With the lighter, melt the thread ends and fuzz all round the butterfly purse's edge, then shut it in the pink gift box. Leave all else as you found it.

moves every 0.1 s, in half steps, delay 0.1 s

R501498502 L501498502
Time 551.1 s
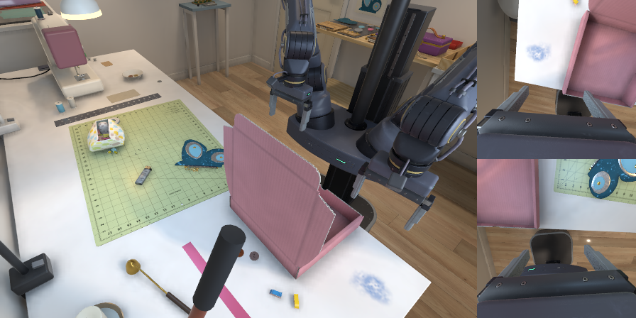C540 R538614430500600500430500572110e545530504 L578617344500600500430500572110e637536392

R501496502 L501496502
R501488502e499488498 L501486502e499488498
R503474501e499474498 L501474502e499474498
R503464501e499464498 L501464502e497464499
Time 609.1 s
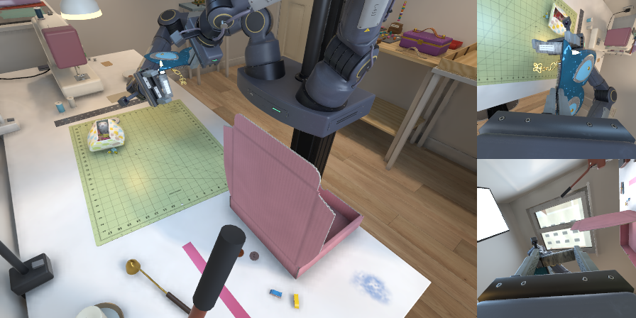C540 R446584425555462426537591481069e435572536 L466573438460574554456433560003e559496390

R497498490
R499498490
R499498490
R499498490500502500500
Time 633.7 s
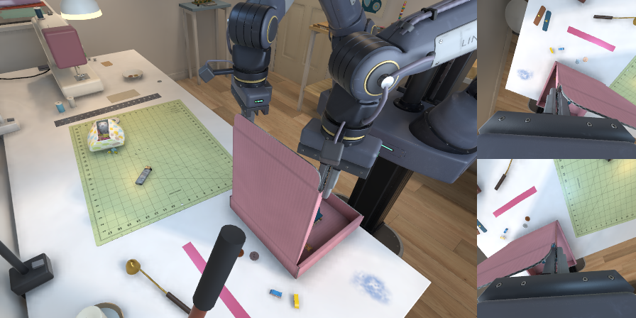C540 R504590377500600500477500597002e540501440 L537590333500600500414501551002e609502347

R505498484498554501500 L486500509501446502500
R504498486500542500500 L489500505501458502500
R503498495500514500500 L497500503500486500500
R503500503498484501500 L504500501500516500500
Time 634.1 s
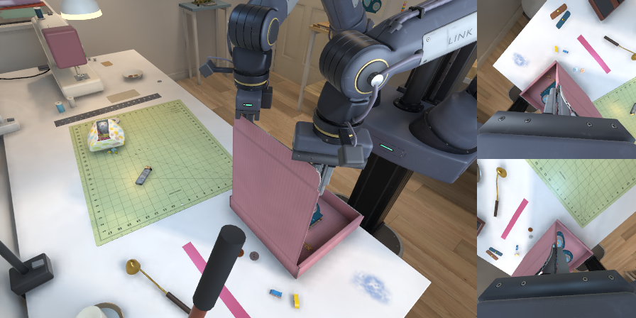C540 R504590374500600501512499599002e543502436 L534590334500600500402500518002e606502350

R502500514498452501500 L512500498501548502500e514504479
R500498521500428500500 L519500494501570502500e521504473
R498498520500424500500 L520500492500576500500e519504475
R495498518500430500540 L518498490500570500540
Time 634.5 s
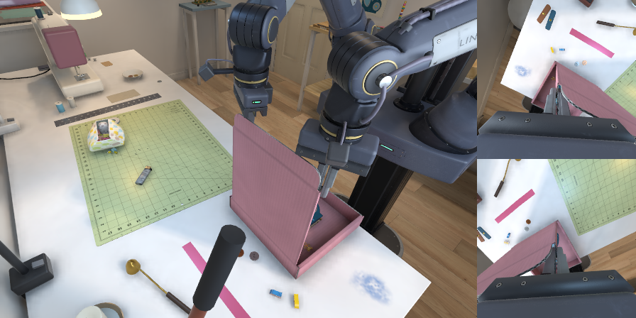C540 R504590377500600500473500596002e541501439 L537590332499600500416500554002e608502347

R497498511500458500540 L511498495500542500540
R501498504500486500540 L504498501500514500540
R503500503500498500540 L503498501500502500540
R503500501500502500535 L503498501500500500540
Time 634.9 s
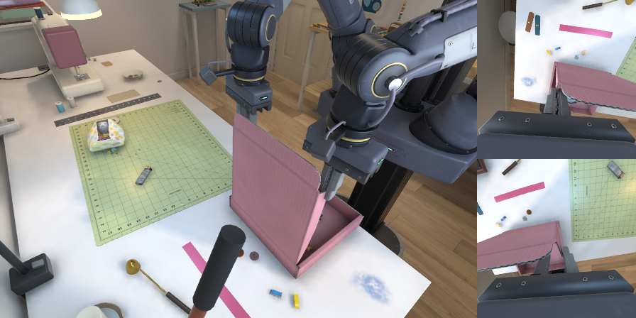C540 R503590379500600500449500586032e539501442 L538590331499600500432500574006e611503344

R501498502 L503500501500500500540
L501500502500500500532
hold
hold
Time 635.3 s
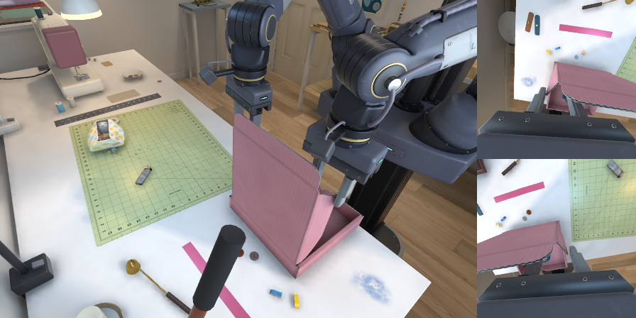C540 R503590379500600500450500586058e539501442 L538590331499600500433500574042e611503344

hold
R501496502500498500540 L504496501500500500540
R502482508500496500500 L508480498500504500500
R502460512500494500500 L511460496500506500500
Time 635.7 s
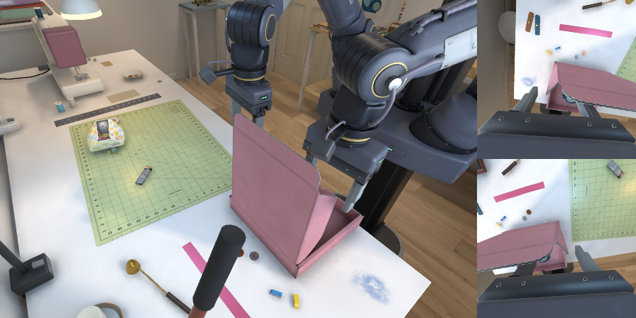C540 R503590379500600500449500586081e539501442 L539590331500600500433500574081e611503344

R504428511500498500500 L511428501500500500500
R504406505499508498500 L508406504502492499500
R499410498502524493500 L498410501505478496500
R491436490504536486500 L487436493512464492500
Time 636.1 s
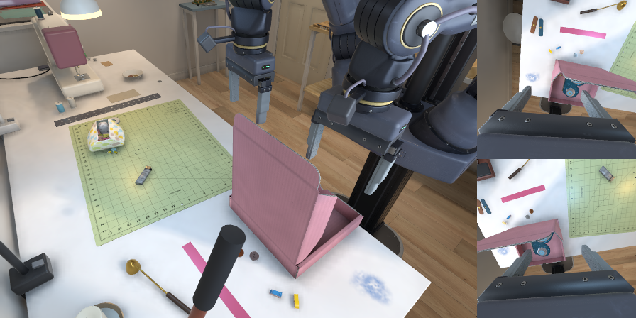C540 R503573380501600499452501587100e542497446 L540573331500600501431499572100e615499346

R479466481507552477500 L476466484521448487500
R474494479508560470500 L471492482526438483500
R477522480506554473500 L474522485524446484500
R485546486504540480500 L482548491518460490500
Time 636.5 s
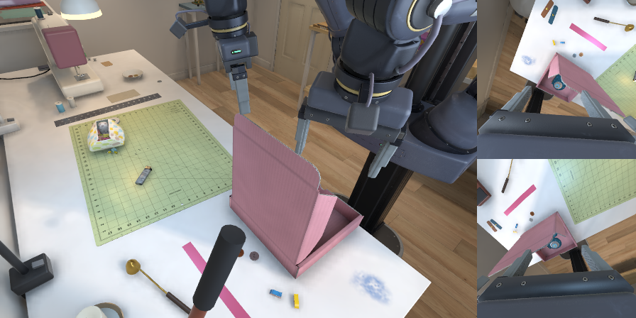C540 R499568376519598500489502599100e538504438 L535568328506598518408499540100e606505345

R494574494503522489500 L492574496509478495500
R500594500 L499594498
R503582501 L503582501
R501554502 L503552501
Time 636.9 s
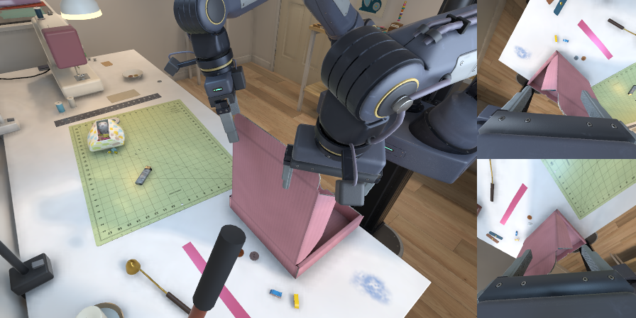C540 R497585375526596499503500600100e532512434 L533585327507596525404500527100e601514341

R503522503 L503522501
R503506503 L503508501
hold
hold
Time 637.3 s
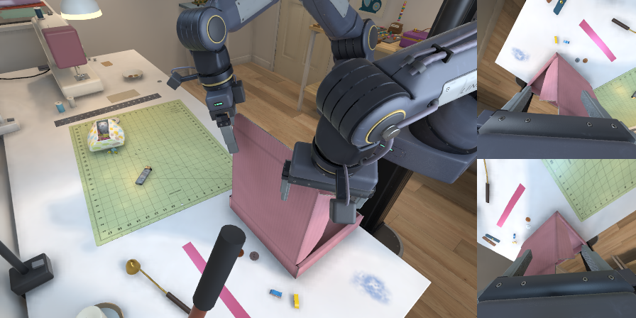C540 R497590375526597499503500600100e531514434 L533590327507597525404500527100e600515340

R508500500500502500492 L501498510500498500492
R515500502500504500500 L502500518500496500500
R520500502500506500500 L502500520500496500500
R517500501500506500500 L503500518500496500500
R511500501500504500492 L504500511500496500492
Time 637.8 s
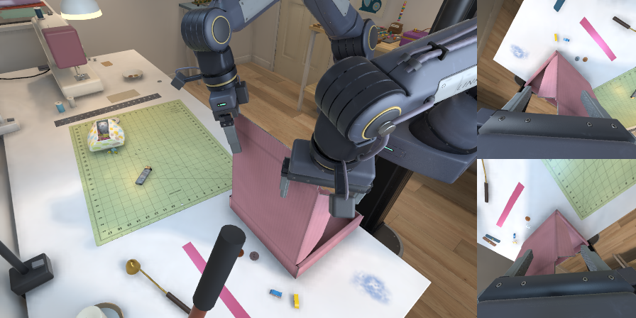C540 R500590375526597499505500600092e532512435 L533590329507597525403500525093e601514341

hold
R503498501500500500492 L501498502500500500492
hold
R501498502500500500492 L503498501500500500492
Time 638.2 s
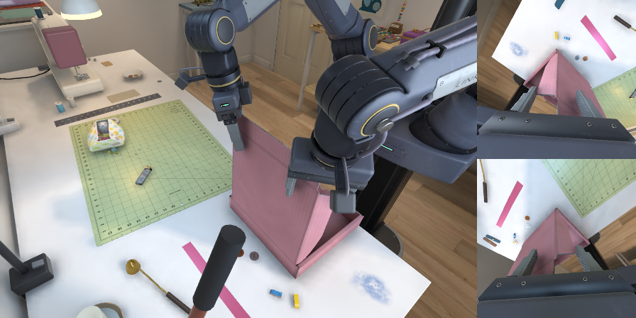C540 R501590375526597498507500600076e533511435 L533590331506597525403500523077e601513341

hold
R503498501500500500492 L503498501499502503492
hold
L501498504500504500500
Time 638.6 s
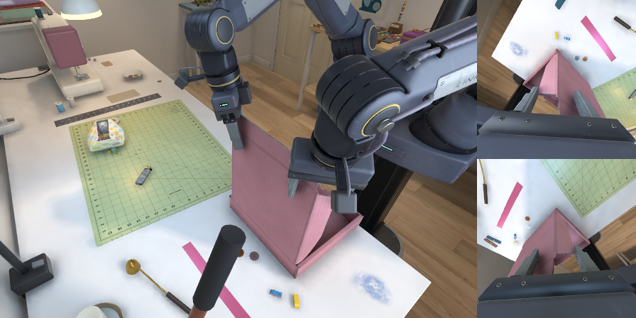C540 R500590375526597498509500600069e533511435 L533590330505597525402500522070e602513341

hold
R504498501498498501492 L501500504500502500492
R506498500498502501500 L502500506500498500500
R508498498500506500500 L502498508500492500500
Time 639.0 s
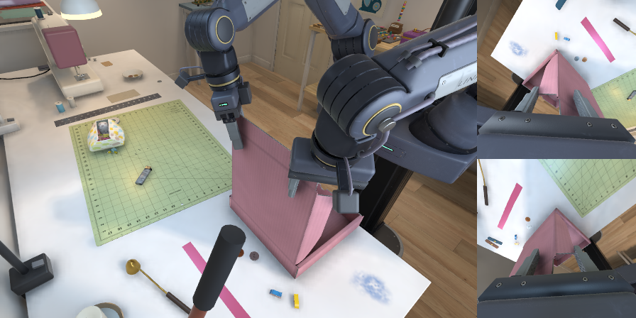C540 R501590375526597497511500599068e533511435 L533590330505597525402500520069e602512341

R508498498500512500492 L501498510500486500492
R510498497500516500500 L499498511502482499500e503500497
R509498495500520500500 L497498511502480499492e503500497
R510498493500520500492 L497498509500480500500e503498501
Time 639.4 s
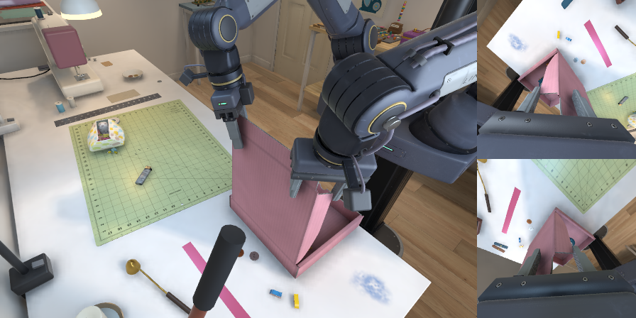C540 R502590374525597494524500597062e534509436 L533590332502597526400500507063e603511341

R508498493498520501500 L497498511500480500492
R508498493497520499492 L495498510501480502500
R506498492497520499500 L497500509501480502492
R508498493500520500492 L494498508500480500500
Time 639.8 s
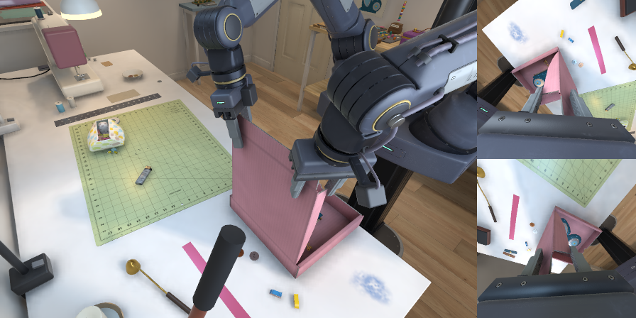C540 R502590373523597489541500591052e535507437 L532590333497597525401500489054e605509342

R506498494500520500500 L497498509502480499492
R506498494499520498492 L495498506501480502500
R503498495498520501500 L495498506501478502492
R505498494500520500492 L493498504500476500500
